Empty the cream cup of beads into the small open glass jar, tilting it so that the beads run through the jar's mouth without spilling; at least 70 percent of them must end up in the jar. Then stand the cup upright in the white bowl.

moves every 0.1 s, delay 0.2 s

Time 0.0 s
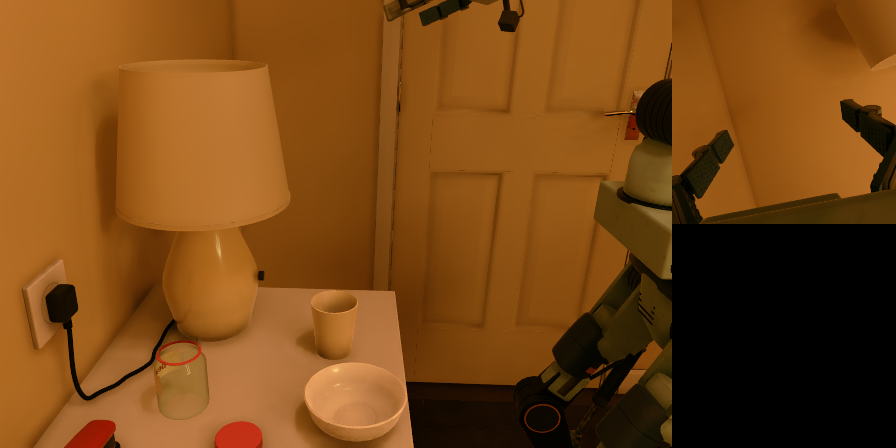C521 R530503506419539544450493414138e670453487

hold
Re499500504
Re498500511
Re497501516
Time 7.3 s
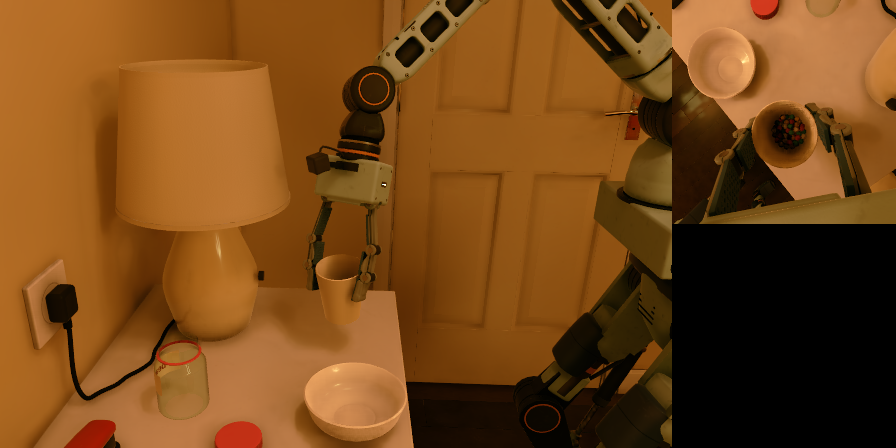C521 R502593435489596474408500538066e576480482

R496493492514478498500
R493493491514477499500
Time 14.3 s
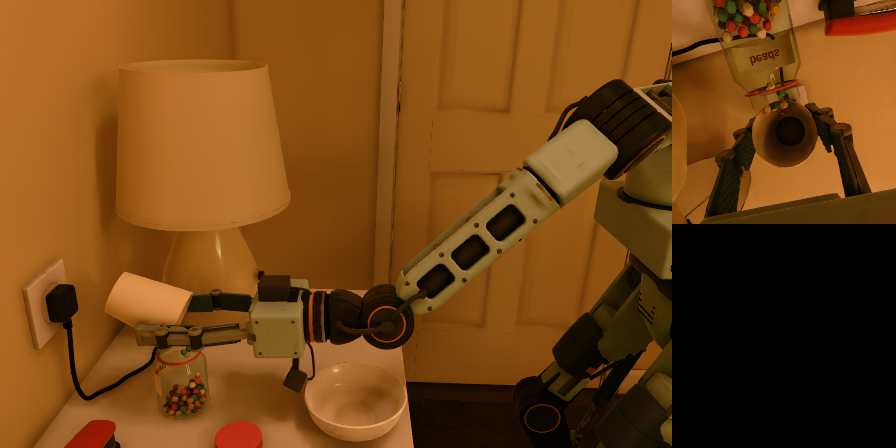C521 R447591403400505505495500400066e583534416

hold
hold
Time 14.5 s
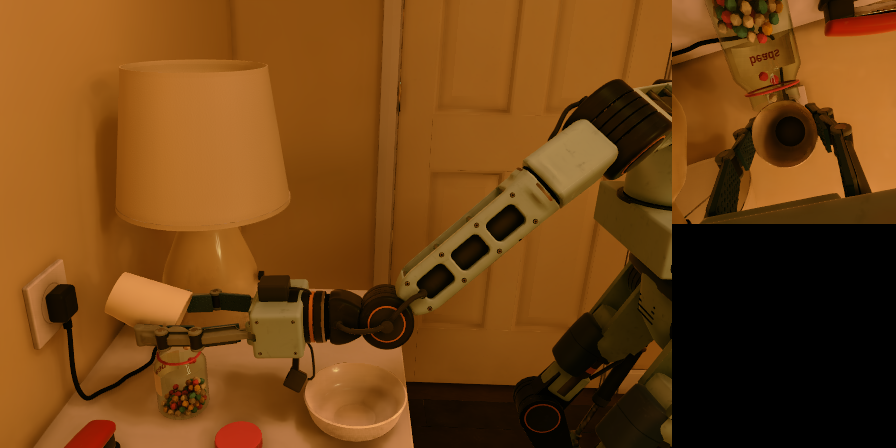C521 R447591403400505505495500400066e583534416

hold
hold
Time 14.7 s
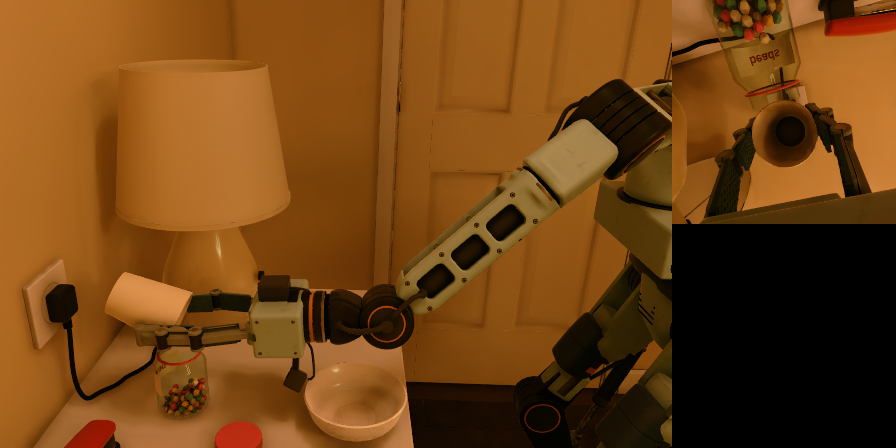C521 R447591403400505505495500400066e583534416

hold
hold
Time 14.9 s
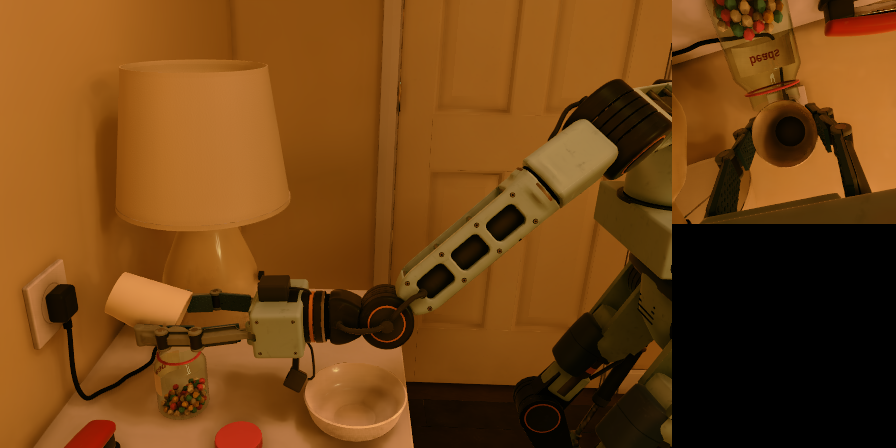C521 R447591403400505505495500400066e583534416

R503496501500500499500
R507492503500501498500
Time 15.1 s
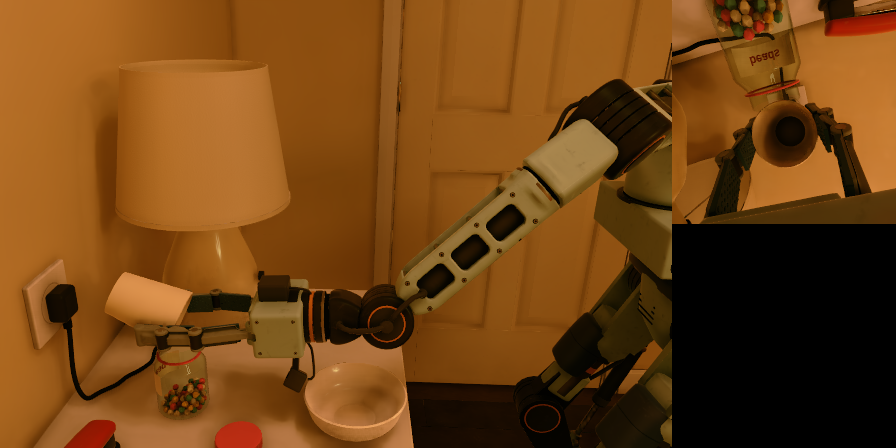C521 R447591403400505505495500400066e583534416

R515492505500504493500
R522495508499508487500
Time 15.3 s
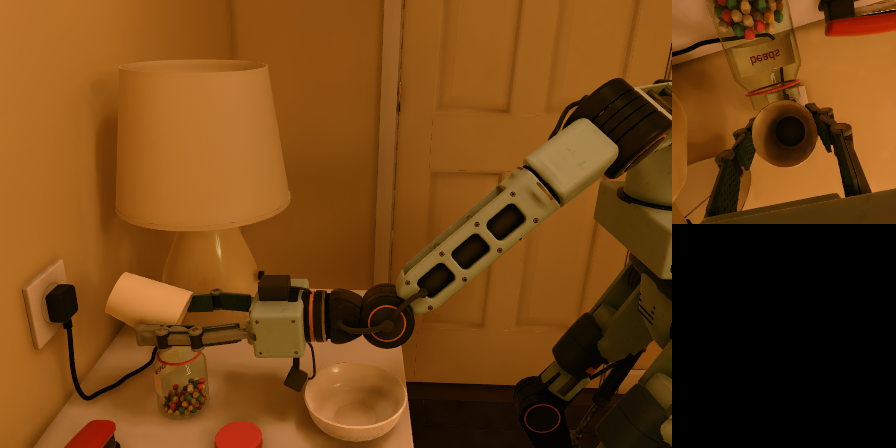C521 R448589403400507505495500400066e585531415

R526496509497514483500
R527499508496518482500
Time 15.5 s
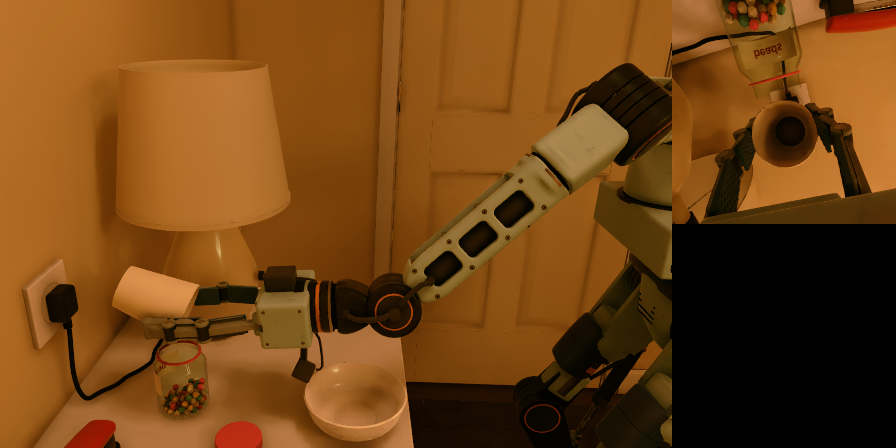C521 R453588405402516510489500401066e587522415

R529501507495520481500
R530502507494521481500
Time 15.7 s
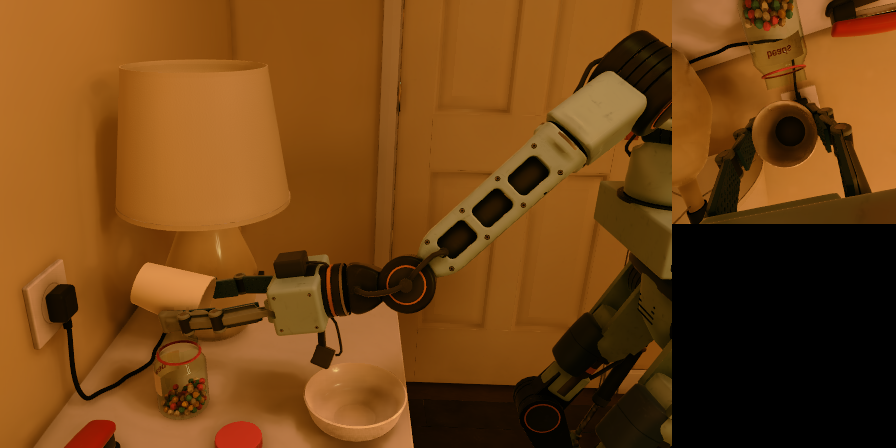C521 R459587407407529522477499403066e588514416

R532502508493521481500
R532503508492521482500
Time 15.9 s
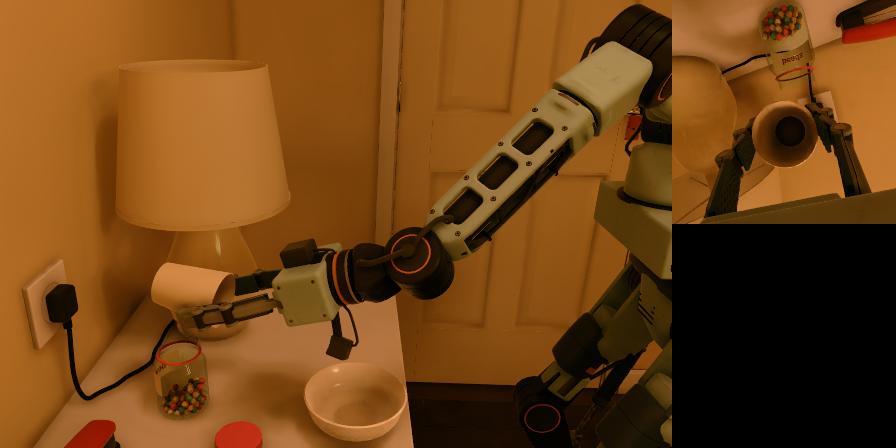C521 R464588408413539531466499406066e587509420

R532503506490521484500
R532503505489522485500
